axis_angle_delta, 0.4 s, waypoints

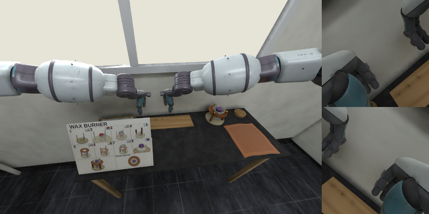R 680 -103 225, -3 0 -100, 99 17 -3, 50, tips 22 23 153, 30 93 155, 6 93 155. L 676 72 226, -3 1 -100, -99 15 3, 50, tips 21 -23 153, 30 -93 154, 5 -93 155. Base. Head -5 42. Camera 160 -7 693, 74 -6 -67, -9 -100 0

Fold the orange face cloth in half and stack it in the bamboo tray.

right position: 0.0 0.0 0.1; gripper: 5.0; thumb: 0.0 0.0 0.0; index: 0.0 0.0 0.0; middle: 0.0 0.0 0.0
left position: 0.0 0.0 0.1; rotation: 0.12 -0.99 0.01 0.1; gripper: 5.0; thumb: 0.0 0.0 0.0; index: 0.0 0.0 0.0; middle: 0.0 0.0 0.0
base: -0.1 -6.9 -0.1
